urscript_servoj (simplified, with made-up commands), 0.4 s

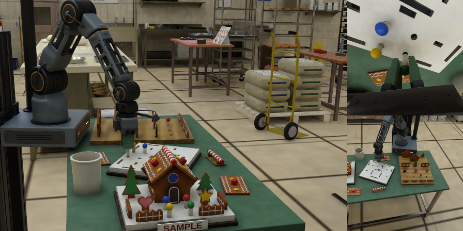R joints 34 28 117 0 34 -52, 392 -225 76, 1 0 -100, 30 -95 1, 17. Torso joints 539. Base. Camera 551 -1713 559, 0 97 -25, 100 0 1
servoj([0.5974, 0.4930, 2.0505, 0.0013, 0.5888, -0.9029])
rq_move(210)
set_torso([0.539])
set_base([0.000, 0.000, 0.0000])

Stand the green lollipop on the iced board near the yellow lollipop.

servoj([0.5978, 0.5182, 2.0502, 0.0018, 0.5643, -0.9036])
rq_move(222)
set_base([0.000, 0.000, -0.0003])
